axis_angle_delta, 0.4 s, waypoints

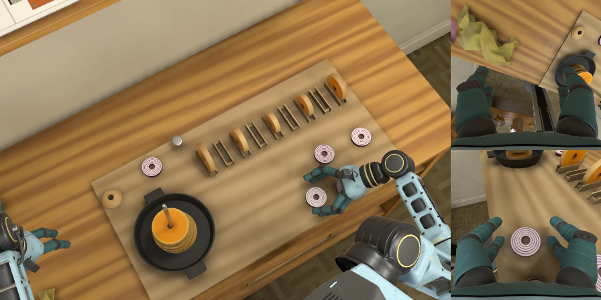R 262 -354 42, 55 64 -53, 76 -66 0, 74, tips 19 -45 131, 19 45 131, -19 45 131, -19 -46 131. L 596 203 293, 0 0 -100, 0 -100 0, 112, tips 19 66 131, 19 -66 131, -19 -66 131, -19 66 131. Base. Camera 145 127 1408, 25 -29 -92, -78 -62 -2

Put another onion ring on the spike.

right position: 0.0 0.0 -0.3; rotation: -0.60 0.73 -0.34 0.2; gripper: 7.1; thumb: 0.0 0.2 0.0; index: 0.0 -0.1 0.0; middle: 0.0 -0.2 0.0; ring: 0.0 0.3 0.0
left position: 0.0 0.1 0.0
base: 0.0 0.0 0.0
